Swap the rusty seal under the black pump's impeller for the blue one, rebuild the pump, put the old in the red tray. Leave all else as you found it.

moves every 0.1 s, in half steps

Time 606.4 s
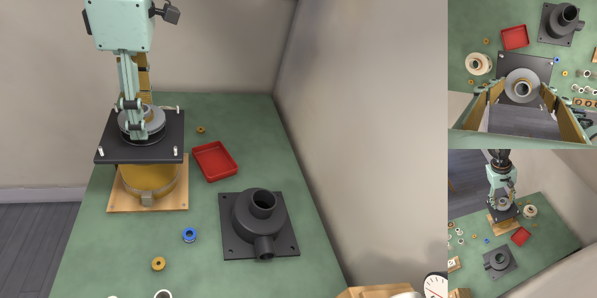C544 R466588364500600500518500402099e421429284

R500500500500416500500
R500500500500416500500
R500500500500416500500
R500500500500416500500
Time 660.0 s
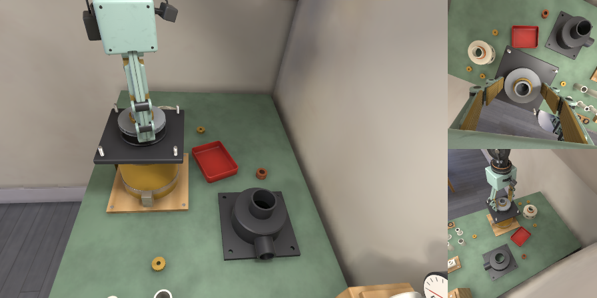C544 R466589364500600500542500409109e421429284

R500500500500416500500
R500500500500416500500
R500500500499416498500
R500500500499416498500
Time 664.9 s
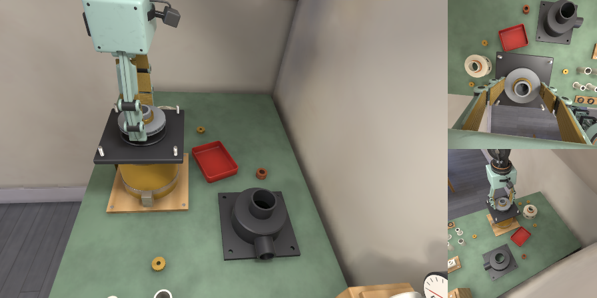C544 R466589364500600500499500400098e421429284

R498502501500584500500
R498502501500584500500
R500502500500584500500
R500502500500584500500
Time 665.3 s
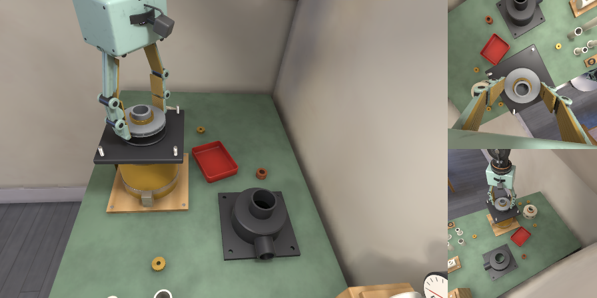C544 R466589364500600500442500419098e421429284

R500502500500586500500
R499502503500584500500
R499502503500584500500
R499502503500584500500
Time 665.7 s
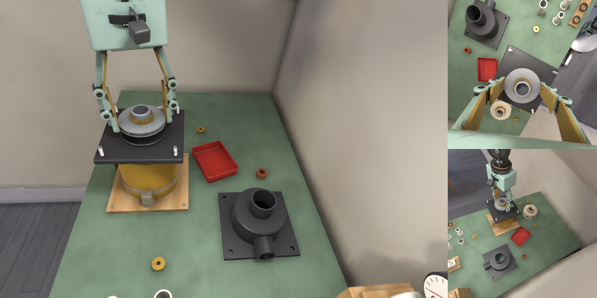C544 R466589363500600500406500467098e421429284

R501502502500574500500
R501502502500546500500
hold
hold
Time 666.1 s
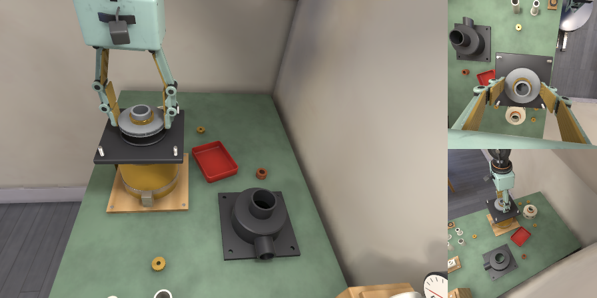C544 R466589364500600500400500496099e421430285

R501502502500506500500
R501502502500502500519
R500502500500500500500
hold
hold
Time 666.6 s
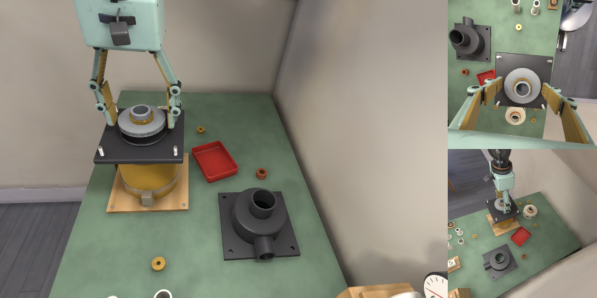C544 R466590364500600500400500496118e421430285

hold
hold
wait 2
R500474500
R501450502
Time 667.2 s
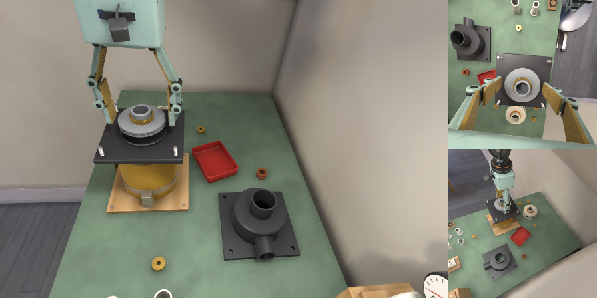C544 R466586364500600500400500496118e420429284

R499434503500498500500
R500446509500494500512
R499470531500484500500
R499492555498472501500
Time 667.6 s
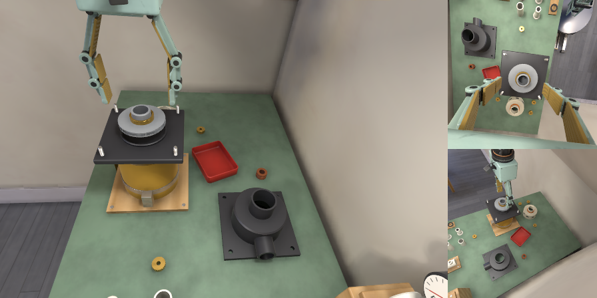C544 R466577368501600500401501489124e418425281

R499520586498460501500
R498538606500452500500
R496550618502446499500
R497556620502444499500
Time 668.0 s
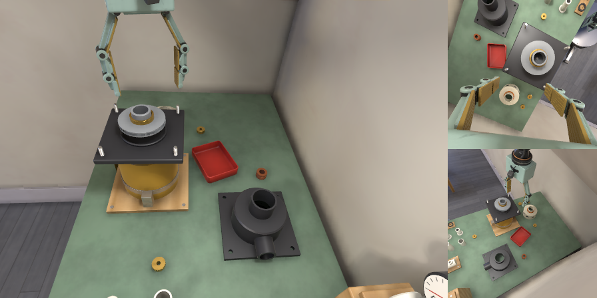C544 R466584389500600498411499455130e420439295

R498560617503442501500
R497564615504442500500
R498574608506444499500
R496586598506444499500
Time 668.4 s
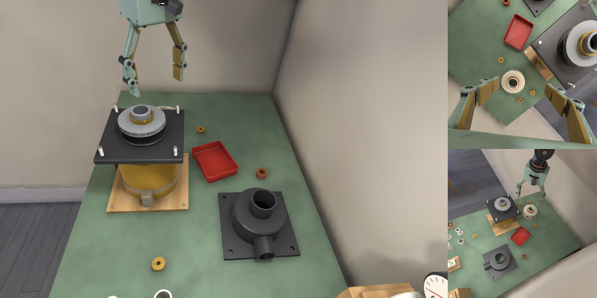C544 R466597411499600498436498424130e422463312

R499600575506446499500
R501606555505448498500
R499592531505458498500
R498568516506470499500
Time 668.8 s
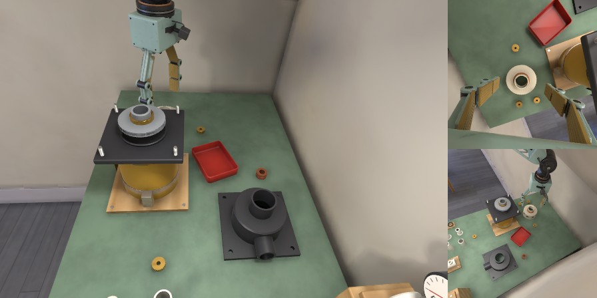C544 R465616421500600498464498407130e423484323

R500536504506484499500
R500514500
hold
hold
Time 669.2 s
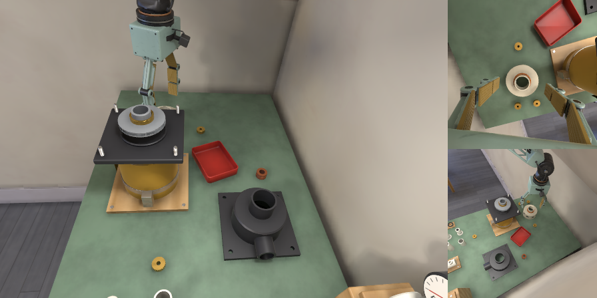C544 R465619421500600500469500405130e423485323

hold
R498526501
R496550502
R496568502
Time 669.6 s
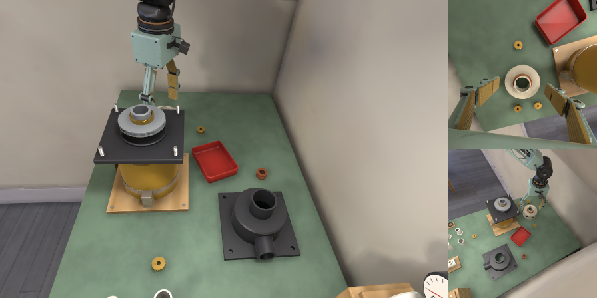C544 R465625422500600500469500405130e423487324

R498566501
R501556502
R500544500
R500522500
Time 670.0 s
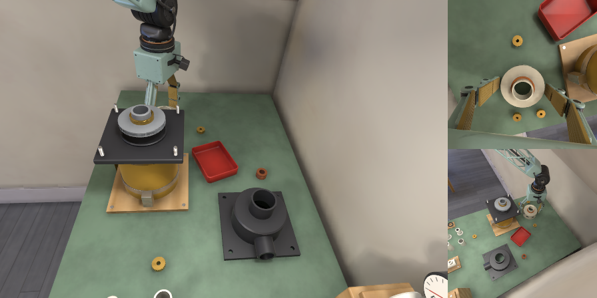C544 R465636422500600500469500405130e424495326

R500506500
hold
hold
R500500500500500500460
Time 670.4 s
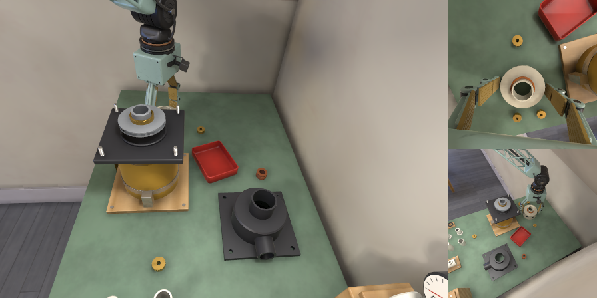C544 R465636422500600500469500405130e424495326

R500500500500500500460
R500500500500500500460
R500500500500500500460
R500500500500500500490
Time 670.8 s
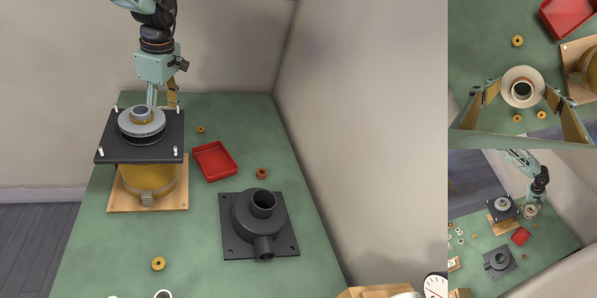C544 R465636422500600500469500405111e424495326

R500500500500500500490
R500500500500500500490
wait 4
R500474500500496500500
R500446500500490500500
R500410496500484500500
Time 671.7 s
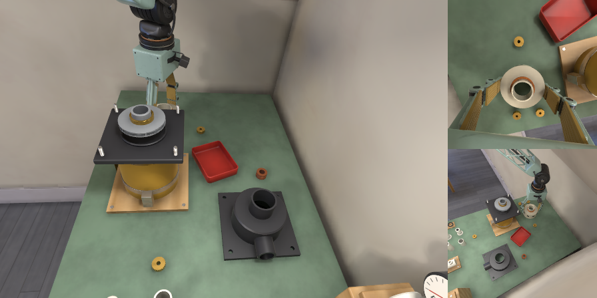C544 R465631422500600501472501404111e424491325

R501398493498478501500
R501388488498474501500
R501386482498472501500
R499388474498472501500
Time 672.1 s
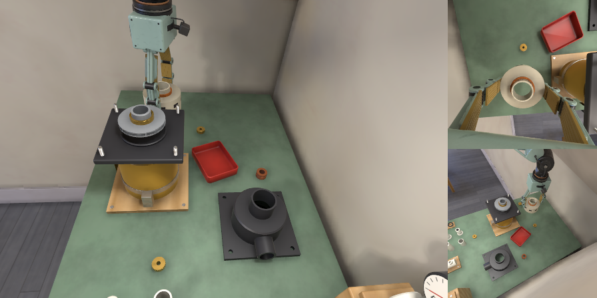C544 R465610419500600501489501401111e422476319

R500388467496472502500
R503394457496472502500
R502400446496472502500
R503406435498472501500
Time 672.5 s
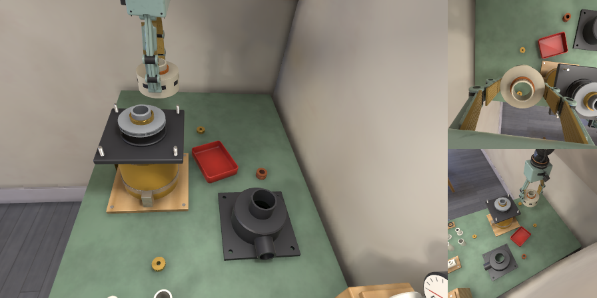C544 R465588411500600501510501400111e420459310

R503414424497474499500
R504430411496474500500
R502440403496472502500
R503452395496472502500
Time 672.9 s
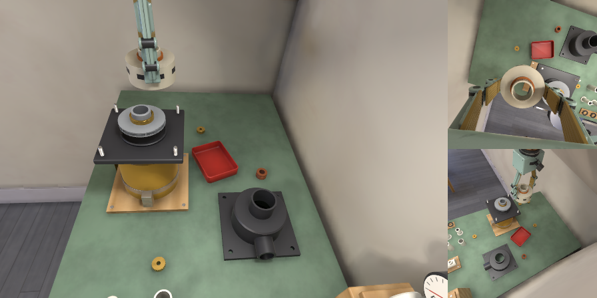C544 R465573394501600502529502404111e418439295

R504462393495474502500
R503474391494474501500
R503488395494474501500
R503514415496476500500
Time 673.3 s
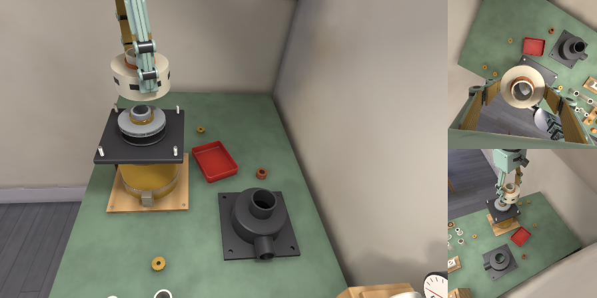C544 R466567372501600502547501412111e416424280

R502538442496480502500
R500554471
R501554488496496500500
R501534497497498499500
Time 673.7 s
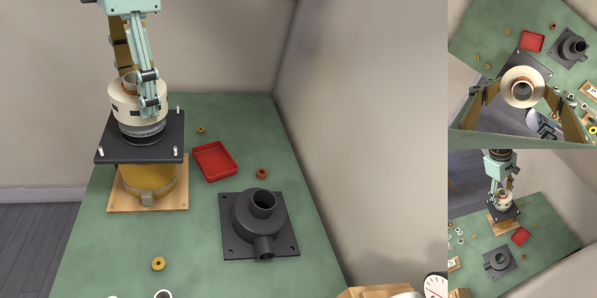C544 R466576364500600500555500417111e418424279

R500512500
hold
hold
R499502498
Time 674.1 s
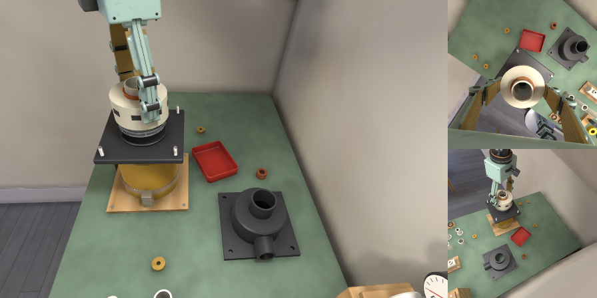C544 R466578364500600500556500417111e418425280

R497506497
R497516499
R499528498
R500536500
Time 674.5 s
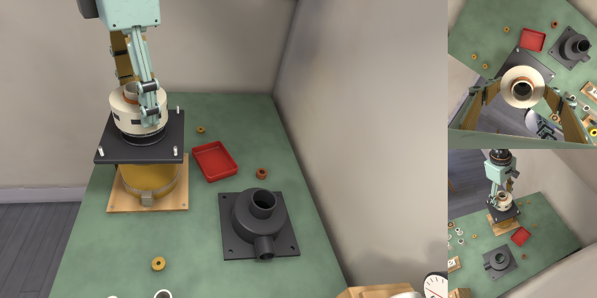C544 R466581363500600500556500417111e419426281

R500536500
R500530500
R500528500
R500522500
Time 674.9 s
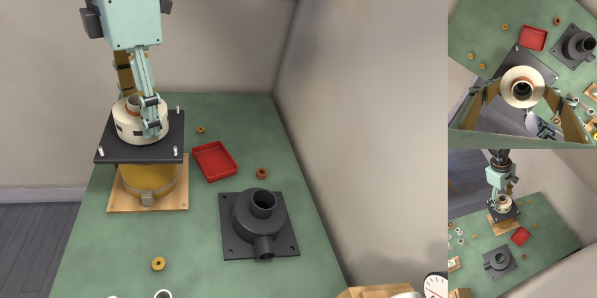C544 R466588363500600500556500417111e420429284

R500520500
hold
R500504500
hold
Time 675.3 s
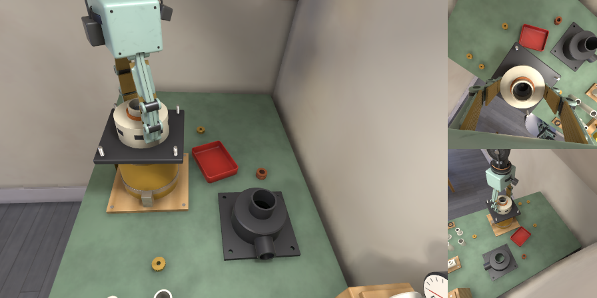C544 R466590363500600500556500417111e421430285

hold
R500504500500500500519
hold
hold
hold
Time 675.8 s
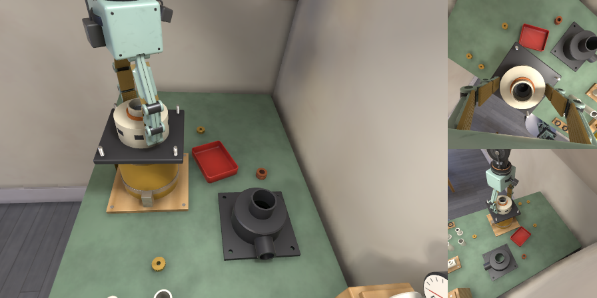C544 R466591363500600500556500417130e421430285

hold
hold
R500474500
R500446500
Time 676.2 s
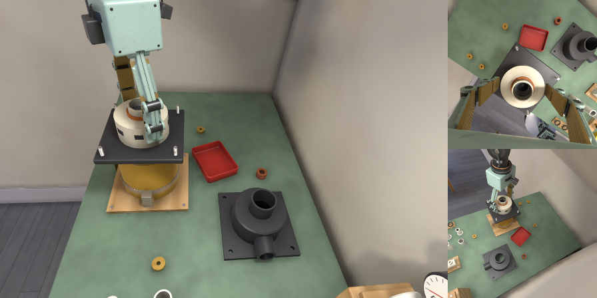C544 R466588364500600500556500417130e421429284

R499424498
R504426498
R517434494
R535444486498500501460
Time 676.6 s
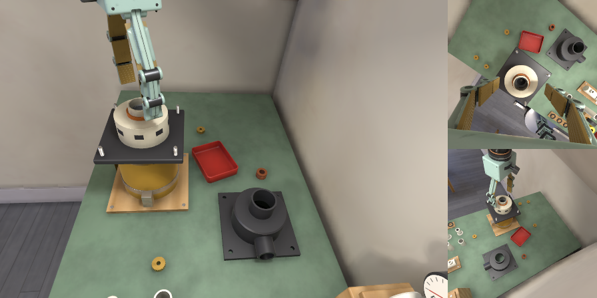C544 R468573363501600501556500417130e418423278

R569472473498500501460
R598496465498500501460
R618518455498500501460
R622532454500494500472
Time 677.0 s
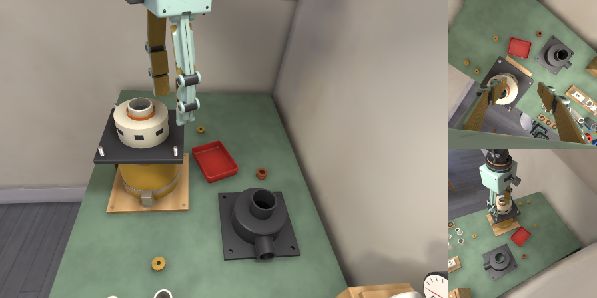C544 R488572355499600500556500417084e427424274

R622542454502470499500
R622546454501446497500
R620552455501434497500
R616558456500432496500
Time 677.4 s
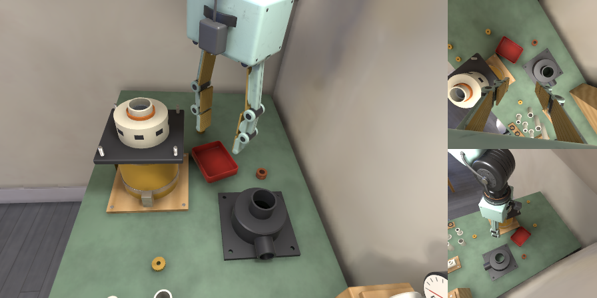C544 R512582345498600500582502443078e443433272

R612568456500432496500
R605576459500432496500
R592588465500434496500
R574596473500438496500
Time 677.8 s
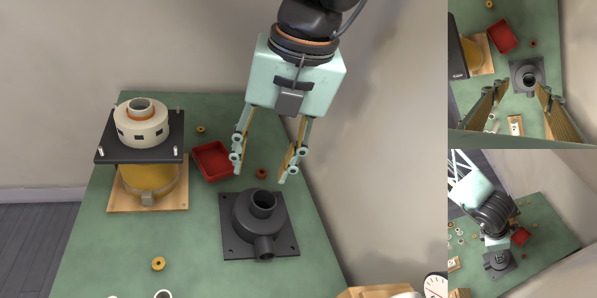C544 R532598337498600500599502487078e459446271

R545586484500450496500
R523566492502466495500
R505536498502482495500
R500516500500492496500
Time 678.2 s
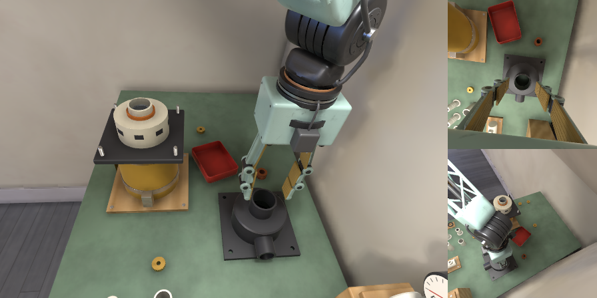C544 R537610335499600500600501509078e466455273

hold
hold
hold
R500518500500498500500
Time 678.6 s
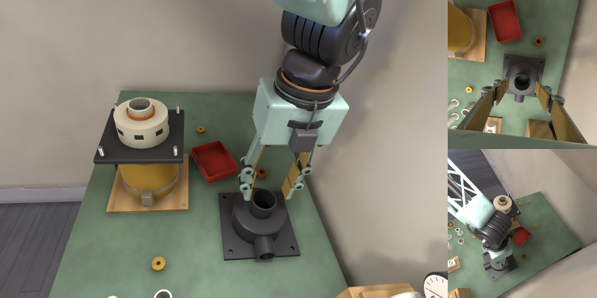C544 R537610335500600500600500510078e466454273

R502536499
R502550499
R500548500
R500540500
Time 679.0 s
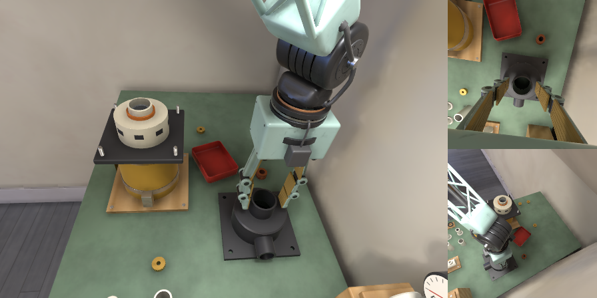C544 R537618335500600500599500511078e468459275

R500532500
R500516500
R500504500
hold
hold
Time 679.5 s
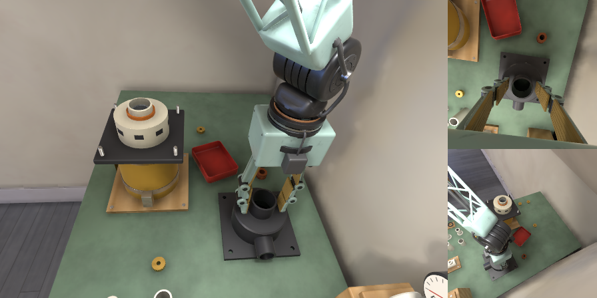C544 R537622335500600500599500511078e469462276

R500500500500500500460
R500500500500500500460
R500500500500500500460
R500498500500500500460
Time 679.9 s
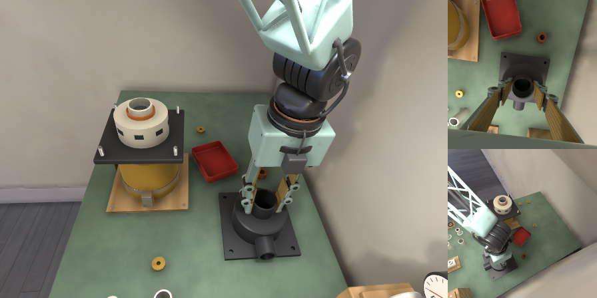C544 R537622335500600500599500511058e469462276

R500498500500500500460
R500498500500500500490
R500500500500500500490
R500500500500500500490
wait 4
R500474500
R500446500
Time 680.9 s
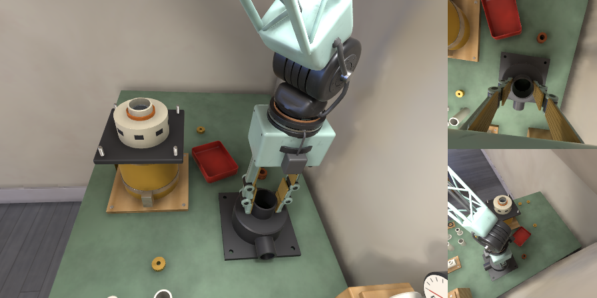C544 R537622335500600500599500511058e469461276

R496410502
R493394503
R486386504
R482386508
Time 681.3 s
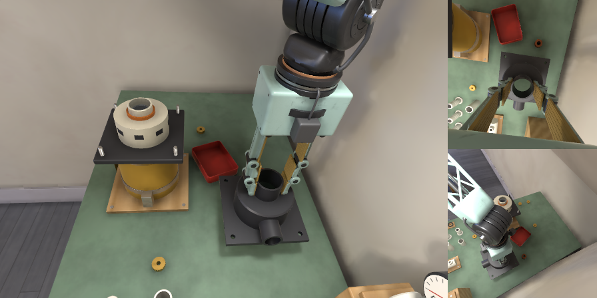C544 R536602336500600500599500511058e463450272

R474390512500500500500
R467392515
R459394516
R451398518
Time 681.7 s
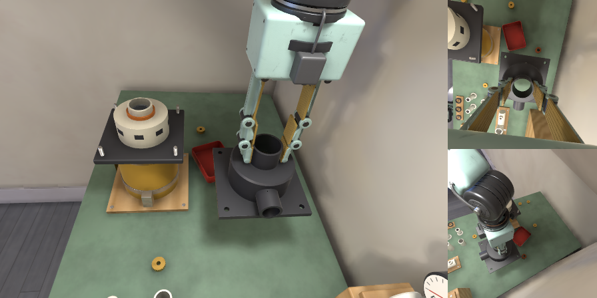C544 R529580338500600500599500510058e454437268

R440406523
R433412526
R425420529
R418428533
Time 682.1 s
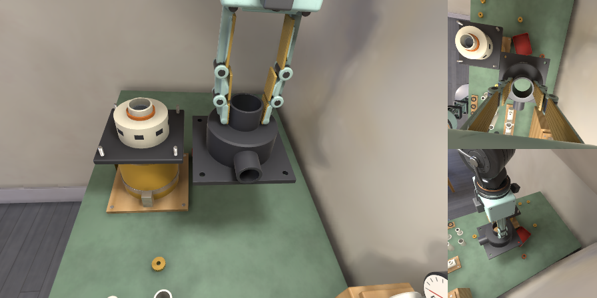C544 R516562344501600500599499510058e442427266

R413438535
R409446537
R405454538
R402460540
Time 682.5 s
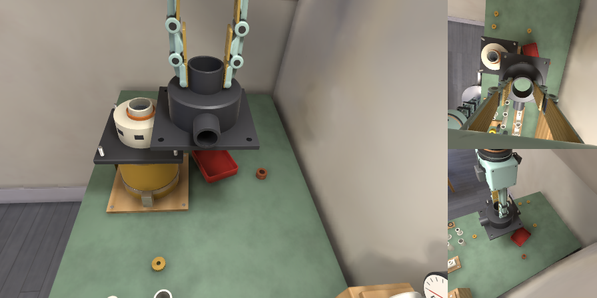C544 R497551351501600500599499510058e429420266

R399468539
R399478539
R401494538
R407508537
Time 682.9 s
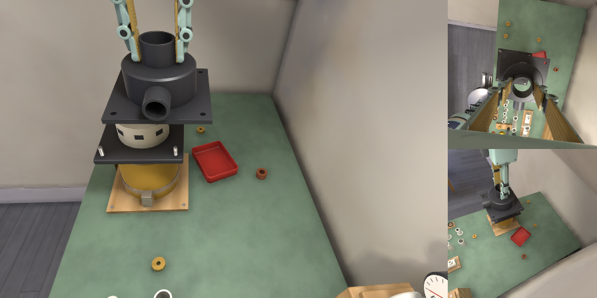C544 R477547359501600500599499510058e417415268

R429532528499502503500
R455552516
R480560509502500504500
R496552500
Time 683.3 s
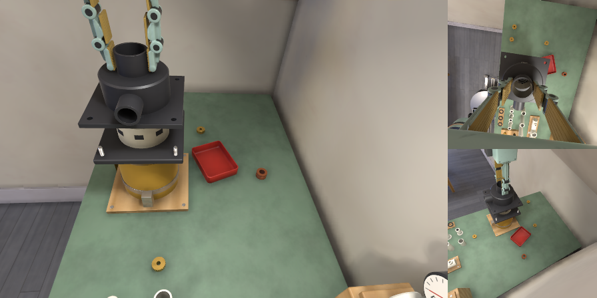C544 R466557364501600500600499510058e414417273

R501528497
R502510499
hold
hold
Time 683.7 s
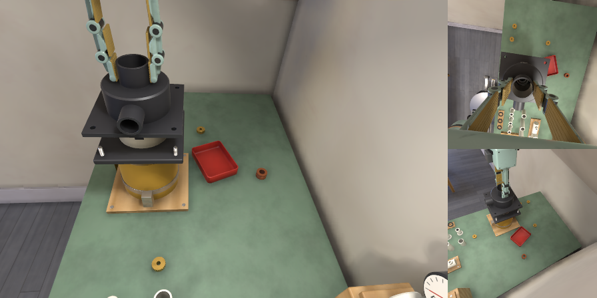C544 R466561364500600500600500510058e415418274

R499498498
R499502498500498500500
R499512498
R500524500
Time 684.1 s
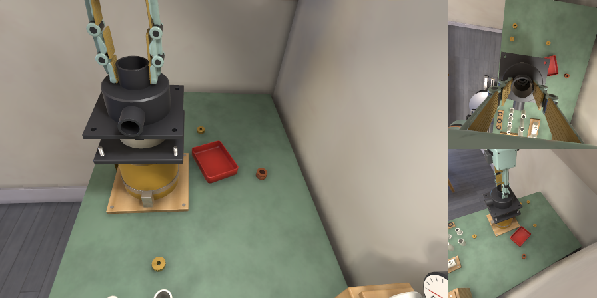C544 R466562363500600500599500511058e415419274

R500530500
R500530500
R500526500
R500524500
